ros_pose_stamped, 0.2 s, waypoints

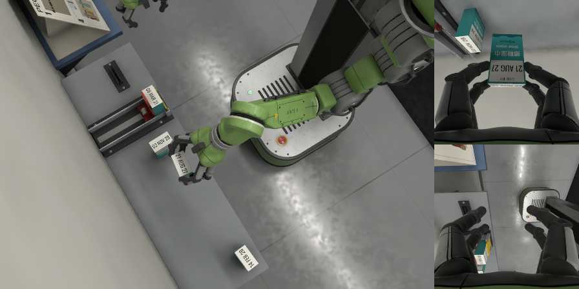R 447 -296 166, -3 0 -100, -100 0 3, 69, tips 18 -43 147, 18 43 147, -18 43 147, -18 -43 147. L 576 132 192, 65 -9 -76, 14 99 0, 53, tips 18 35 146, 18 -34 146, -18 -34 146, -18 34 146. Base. Camera 603 334 1343, -11 -17 -98, -85 52 0
right_pose: {position: {x: 0.4465, y: -0.2963, z: 0.1657}, orientation: {x: 0.708, y: -0.706, z: -0.011, w: 0.008}}
right_gripper: {position: 0.0692}
right_thumb: {thumb_x: 0.0184, thumb_y: -0.0425, thumb_z: 0.1470}
right_index: {index_x: 0.0184, index_y: 0.0427, index_z: 0.1466}
right_middle: {middle_x: -0.0184, middle_y: 0.0429, middle_z: 0.1466}
right_ring: {ring_x: -0.0184, ring_y: -0.0427, ring_z: 0.1467}
left_pose: {position: {x: 0.5762, y: 0.1318, z: 0.1920}, orientation: {x: 0.064, y: 0.935, z: -0.023, w: 0.348}}
left_gripper: {position: 0.0527}
left_thumb: {thumb_x: 0.0185, thumb_y: 0.0345, thumb_z: 0.1462}
left_index: {index_x: 0.0184, index_y: -0.0342, index_z: 0.1460}
left_middle: {middle_x: -0.0184, middle_y: -0.0343, middle_z: 0.1460}
left_ring: {ring_x: -0.0184, ring_y: 0.0344, ring_z: 0.1461}
base: {forward: 0.0000, left: 0.0000, turn_left: 0.000}

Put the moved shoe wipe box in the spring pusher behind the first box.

right_pose: {position: {x: 0.4465, y: -0.2961, z: 0.1659}, orientation: {x: 0.708, y: -0.706, z: -0.010, w: 0.009}}
right_gripper: {position: 0.0700}
right_thumb: {thumb_x: 0.0184, thumb_y: -0.0428, thumb_z: 0.1470}
right_index: {index_x: 0.0184, index_y: 0.0433, index_z: 0.1465}
right_middle: {middle_x: -0.0184, middle_y: 0.0433, middle_z: 0.1467}
right_ring: {ring_x: -0.0184, ring_y: -0.0431, ring_z: 0.1467}
left_pose: {position: {x: 0.5763, y: 0.1324, z: 0.1918}, orientation: {x: 0.065, y: 0.935, z: -0.024, w: 0.348}}
left_gripper: {position: 0.0382}
left_thumb: {thumb_x: 0.0184, thumb_y: 0.0155, thumb_z: 0.1412}
left_index: {index_x: 0.0184, index_y: -0.0052, index_z: 0.1370}
left_middle: {middle_x: -0.0184, middle_y: -0.0053, middle_z: 0.1370}
left_ring: {ring_x: -0.0184, ring_y: 0.0044, ring_z: 0.1371}
base: {forward: 0.0001, left: -0.0001, turn_left: 0.000}
